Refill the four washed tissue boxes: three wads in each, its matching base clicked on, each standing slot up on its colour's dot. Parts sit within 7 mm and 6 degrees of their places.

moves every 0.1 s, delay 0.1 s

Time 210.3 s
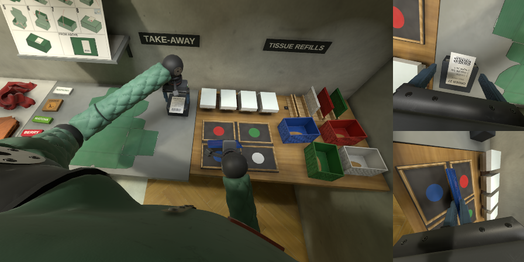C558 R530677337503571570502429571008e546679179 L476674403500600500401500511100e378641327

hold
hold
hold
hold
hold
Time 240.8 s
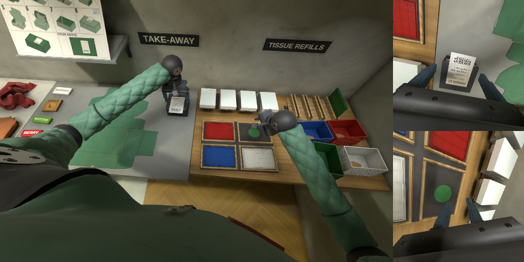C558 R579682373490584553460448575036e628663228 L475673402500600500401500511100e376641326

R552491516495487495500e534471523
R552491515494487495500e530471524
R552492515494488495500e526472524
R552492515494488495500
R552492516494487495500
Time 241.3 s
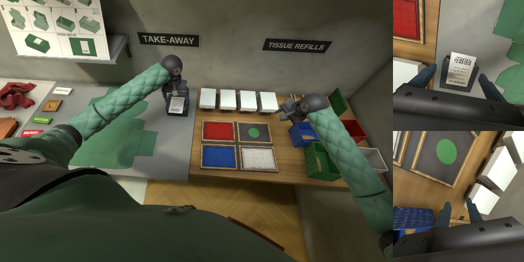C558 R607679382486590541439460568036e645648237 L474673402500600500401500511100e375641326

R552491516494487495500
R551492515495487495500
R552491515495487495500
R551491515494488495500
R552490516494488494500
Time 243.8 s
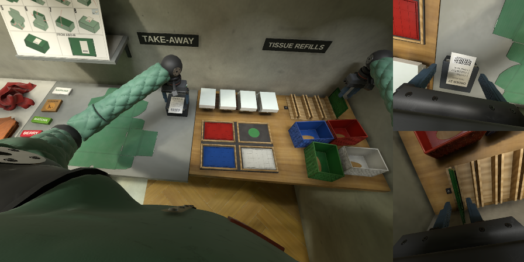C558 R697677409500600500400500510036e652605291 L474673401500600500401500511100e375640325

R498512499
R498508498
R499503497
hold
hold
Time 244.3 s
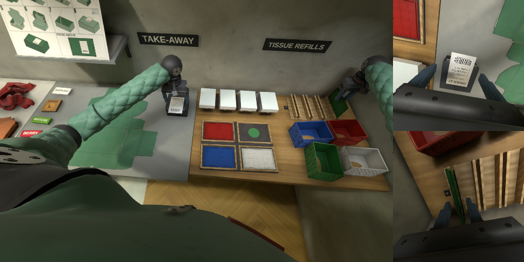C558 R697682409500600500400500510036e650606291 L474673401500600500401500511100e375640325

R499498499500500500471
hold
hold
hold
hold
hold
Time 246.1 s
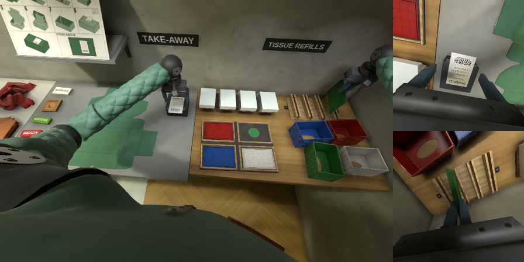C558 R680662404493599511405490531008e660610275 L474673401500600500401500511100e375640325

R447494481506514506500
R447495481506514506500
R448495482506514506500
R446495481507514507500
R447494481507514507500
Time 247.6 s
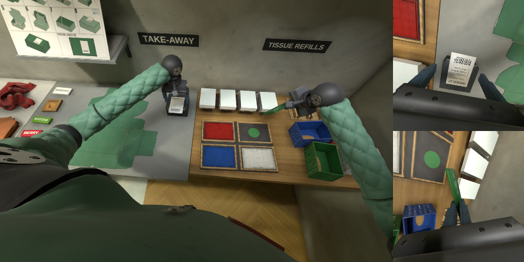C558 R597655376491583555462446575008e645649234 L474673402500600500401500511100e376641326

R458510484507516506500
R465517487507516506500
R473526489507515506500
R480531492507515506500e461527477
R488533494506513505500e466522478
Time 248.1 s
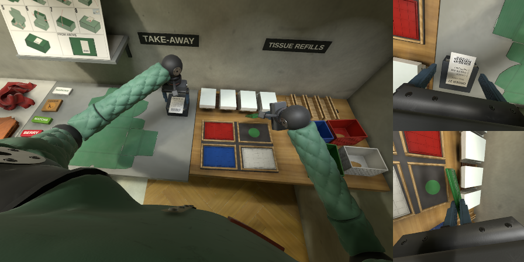C558 R580666370500575566491434574008e625666223 L474673402500600500401500511100e376641326

R494531497505511504500e471517482
R498525498504508503500
R500517499503505502500
R501508499
R501503498
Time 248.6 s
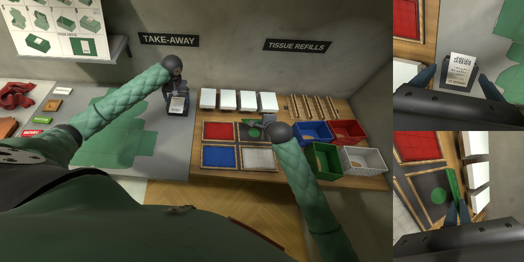C558 R578678370505571571504429571008e615671216 L475673402500600500401500511100e376641326

hold
hold
R501506499
R501513500500500501500
R501516500
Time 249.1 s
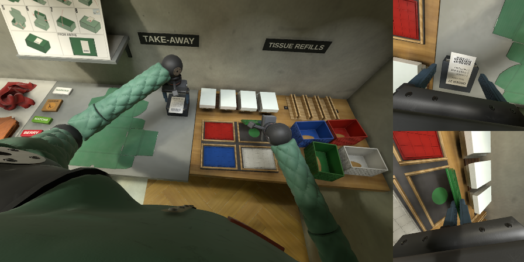C558 R578680370505571570504429571008e614671215 L475673402500600500401500511100e376641326

R501513500
R501511499
R501508498500500500522e500500502
Re501500503
R501501499
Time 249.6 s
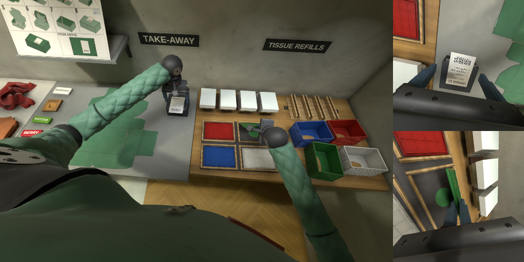C558 R578687370504571570504430571008e613672213 L475673402500600500401500511100e376641326

R500499499
R500500498
R500507492
R500514487
R500518485e499500487
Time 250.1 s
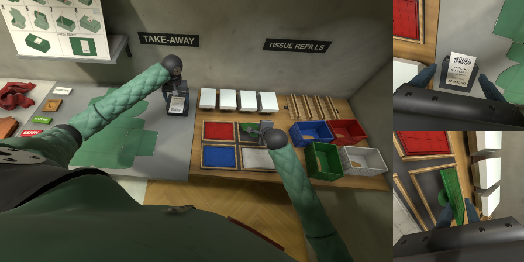C558 R578690368504571570504430571030e612672210 L475673402500600500401500511100e376641326

R500517488e500499490
R500515490e499500493
R501512493e498501496
R501507496e499501499
Re500500502
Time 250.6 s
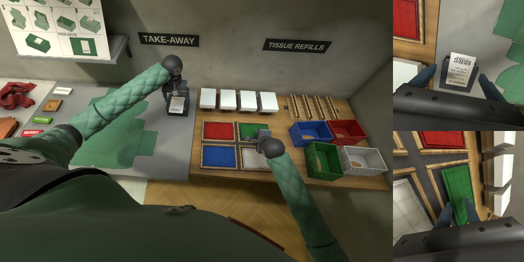C558 R578698364504571570504429571030e612672205 L475673402500600500401500511100e376641327

hold
hold
R500490489 L515498498
R500480480 L530498497
R502472471497500500500e514493490 L543498496e531504520
R506468467493499500496 L549499495e531498525
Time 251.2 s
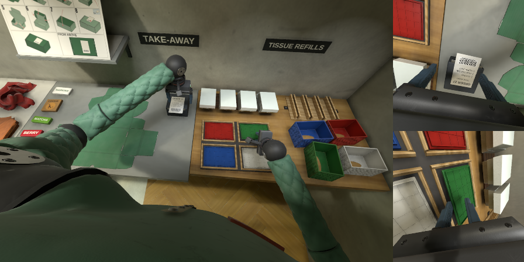C558 R578694360504571570504430571030e613672201 L481673402500600500401500511100e382642328

R515466466490499501500 L552499496e538502523
R524467470489499501500 L551499496e542508517
R535472477489499500500 L545499496
R545478485489498500500 L537499496
R551485494489499500500 L526499497
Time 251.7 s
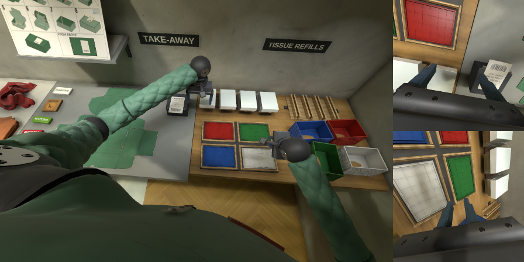C558 R587678345503581558503442581026e627663197 L506674400500600500401500511100e399644338

R552490501490499500500e534477514 L517499498
R551494504491499500500e532477514 L508499498
R552495506492499500500e529478514 L501498499
R552496506492499500500
R552495506492499500500
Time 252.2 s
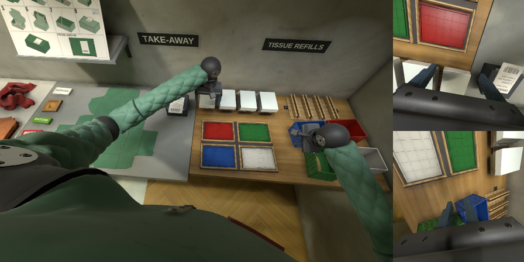C558 R614674344501590543502457590026e644650201 L514674399499600500401499511100e406646339

R552495505492499499500
R552495505492499499500
R553495506492499500500
R552496506492500500500
R552495506492500500500
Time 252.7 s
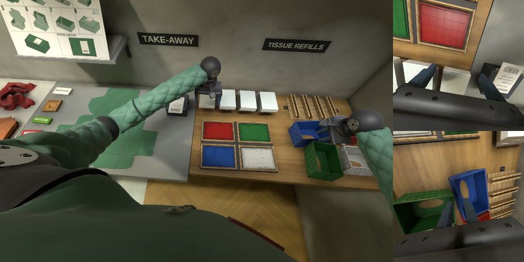C558 R642672348500596529500471596026e655640207 L514674399500600500401500511100e406646339

R552494506492499499500
R551494505492499499500e514483526
R551495505492499500500e513483528
R551496505492499500500
R549499505492499499500
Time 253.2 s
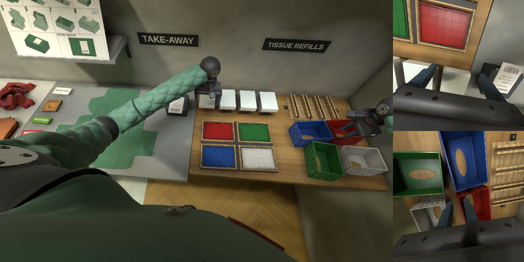C558 R670671351500599515499485599026e663631217 L513674399500600500401500511100e405646339

R538508504492499499500
R524516502493499499500
R512518500495500499500
R503514498497500499500
R499506498
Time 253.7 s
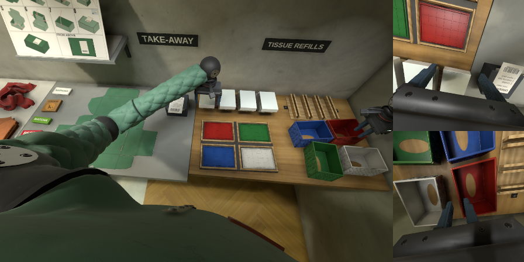C558 R688677352500600501497499600026e665628226 L513674399500600500401500511100e405646339

R498501499
R499499499500500500500
hold
hold
R498498500
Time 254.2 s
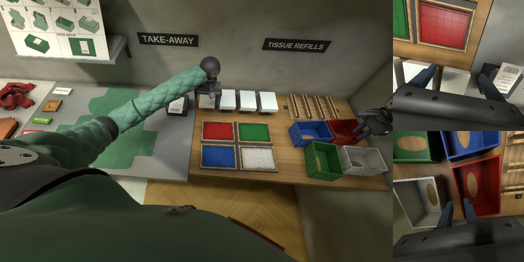C558 R688679352500600500497500600026e664628227 L513673399500600500401500511100e405646339

R497497500
R496497500 L498499500
hold
hold
hold
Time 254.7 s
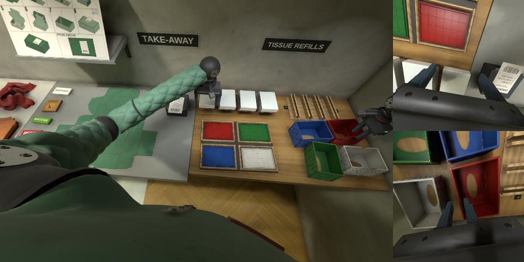C558 R688679352500600500497500600026e664628227 L513674399500600500401500511100e405646339

L499513499501500499462
L498529499
L497540498
L498540499
L499539499
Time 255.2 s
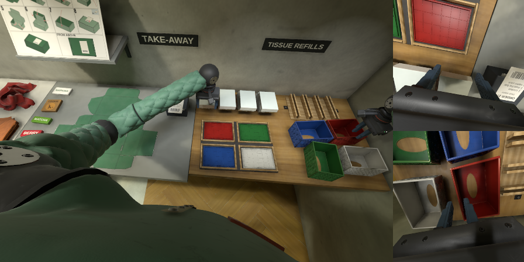C558 R688679352500600500497500600026e664628227 L513684399500600500401500511070e404648336

L499537500
L500526506
L501513514
L501504519
L500501521
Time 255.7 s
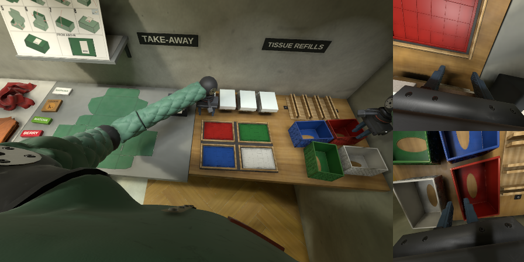C558 R688679352500600500497500600026e664628227 L513700402500600500401500511062e406651333

L500498519e513492514
L500498515500500500540
hold
L498498500
hold
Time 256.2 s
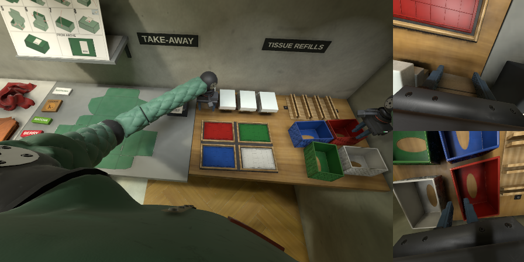C558 R687679352500600500497500600026e664629227 L514701410500600500401500511079e410649337

L498499498
hold
R499498500 L499499501
L500499510
L501498519
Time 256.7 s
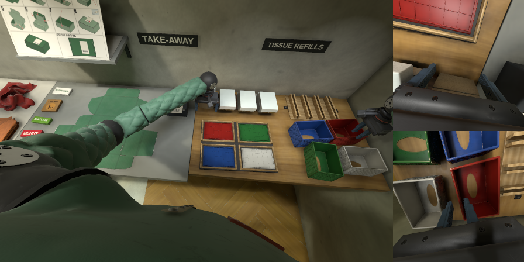C558 R688679353500600500497500600026e664629227 L514701411500600500401500511102e410649338

L501498524
L502498527
L501498526
L501498524
L501498519
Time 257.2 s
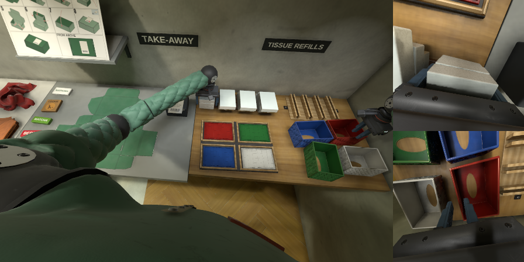C558 R687679352500600500497500600026e664628227 L515701424500600500401500511102e417645343

L500499512
L499499507
L499498502
hold
L499499499500500500478
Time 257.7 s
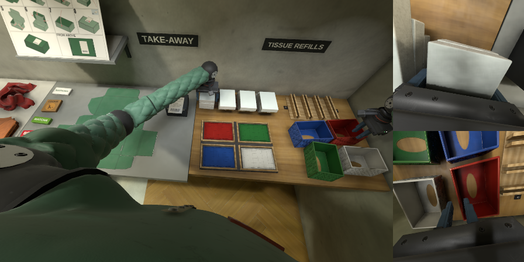C558 R687679352500600500497500600026e664628227 L515701429500600500401500511102e419644345

hold
hold
hold
hold
hold
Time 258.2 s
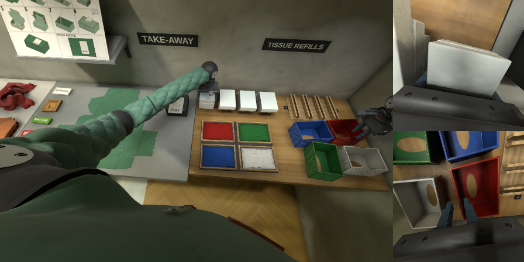C558 R687679352500600500497500600026e664628227 L516701429500600500401500511085e419644345

hold
hold
hold
L499484499500503500500
L499469498500506499500
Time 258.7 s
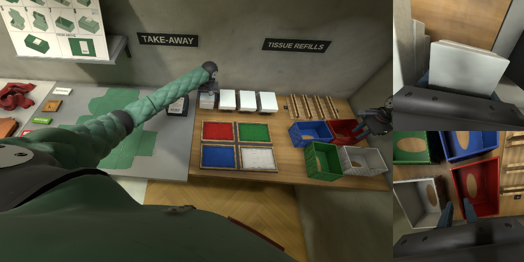C558 R687679352500600500497500600026e664628227 L516701429500600500401500511082e419644345

L499456497500511499500
L499455493500515500500e495483515
L501456489500518500500
L500461485500519500500
L501468479500519500500
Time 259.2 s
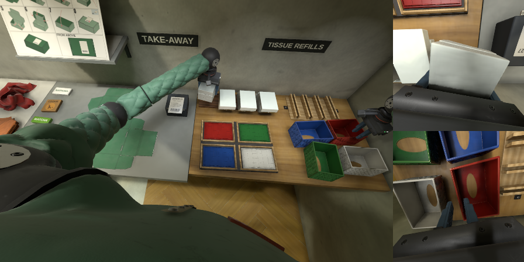C558 R687679352500600500497500600026e664628227 L516680425501600500407500536081e414638350

L502474475500519500500
L502481470499519500500
L503487466499519500500
L504495460500519500500
L504501456500519500500
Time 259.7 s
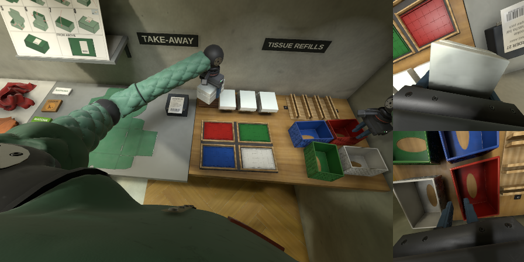C558 R688679352500600500497500600026e664628227 L518669410500600500425500566081e408634351

L505508451499519500500
L505512448499519500500
L505515448500518500500
L505517447500518500500
L505517448499517500500
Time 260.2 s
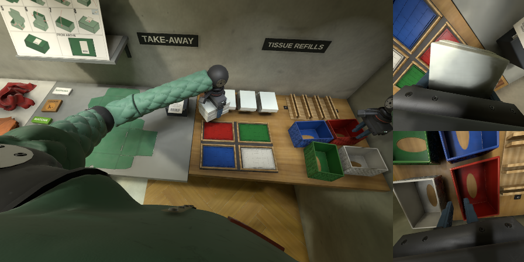C558 R688679352500600500497500600026e664628227 L521675385500600501451500587081e402638346

L505517447499518499500e498507492
L505516448500518499500
L505517448500518500500
L505517450500517500500
L505516451499516500500
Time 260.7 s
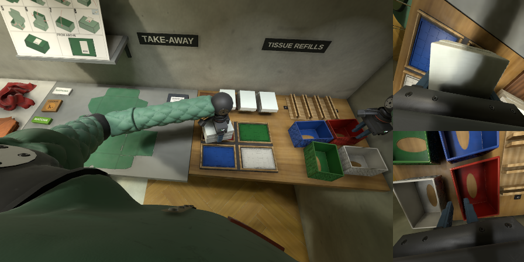C558 R688679353500600500497500600026e664629228 L524685357500600500483500598081e399642340

L504513457499514500500
L503511464500512500500
L502508473500509500500
L501505480500507500500
L500502489
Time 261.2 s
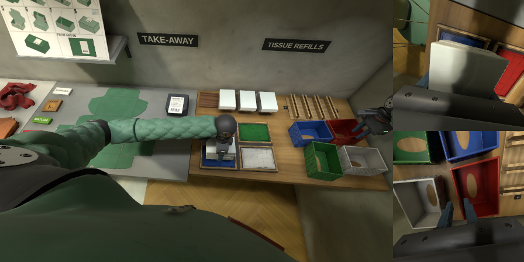C558 R688679353500600500497500600026e664629228 L526692339500600500504500600081e400646337

hold
hold
hold
L500507499
L502516500500499500500
L501518500
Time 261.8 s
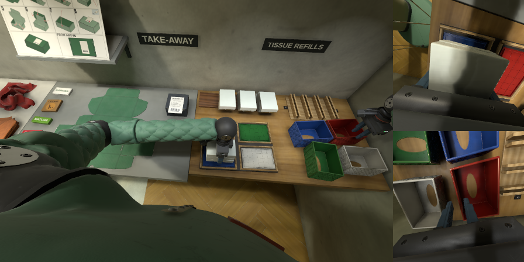C558 R688679353500600500497500600026e664629228 L526694337500600500507500600081e400647336

L500513500500499500519
L499506499
hold
hold
hold
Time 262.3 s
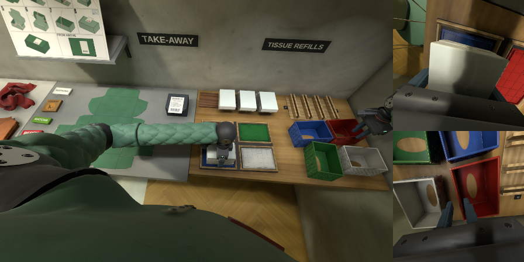C558 R688679353500600500497500600026e664629228 L527700337500600500505500600100e401649334

L499499500
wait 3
L499486499
L499473499
L499465500
L498464500
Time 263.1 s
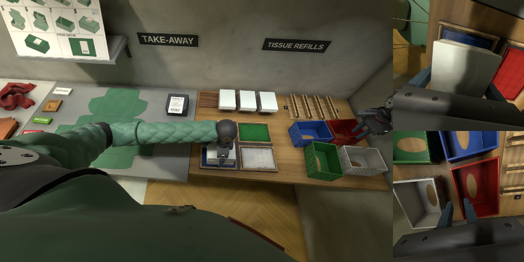C558 R688679353500600500497500600026e664629228 L527693337500600500505500600100e401647336

L498466499500499500500
L499468500500496500500
L500473503500490500500e509496508
L501479507500484500500e508492512
L502484513500482500500e508489516
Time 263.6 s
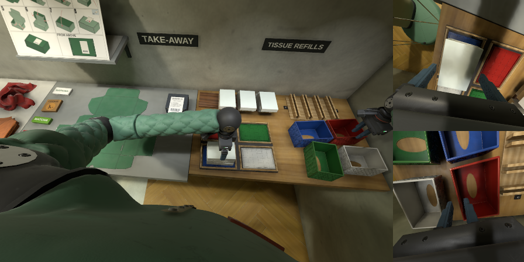C558 R688679353500600500497500600026e664629228 L527678338500600500498500600100e403645339

L503488518500481500500e509491513
L504493523500481500500e508490513
L505496525500481500500e508487515
L505499527500481500500e509492512
L505499527500481500500
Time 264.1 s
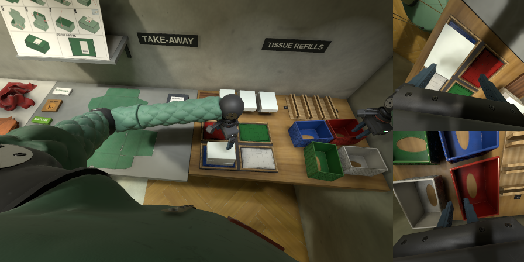C558 R688679353500600500497500600026e664629228 L529673348500600500465500594100e405639346

L505499527500482500500
L506499528500481500500
L506499527501481500500
L505499528501481500500
L505499528501481500500
